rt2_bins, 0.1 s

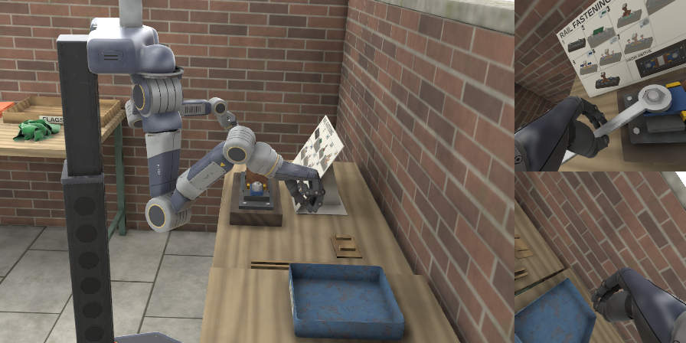R 422 -435 293, 34 -23 -91, 94 4 34, 0, tips 15 44 124, 24 51 125, 5 50 125, -10 41 60, -21 40 54. L 483 439 113, 1 -7 -100, -99 -14 0, 15, tips 15 -33 124, 24 -62 126, 6 -63 124, -10 -42 56, -22 -42 51. Base. Camera -33 -1515 820, 26 90 -36, 96 -26 5

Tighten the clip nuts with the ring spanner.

0 128 128 128 128 128 128 254 128 128 128 128 128 128 128 128 128 128 128 128 128 128 128 128 129 132 135 128 128 254 128 128 128 128 128 128 128 128 128 128 128 128 128 128 128 128 128 128
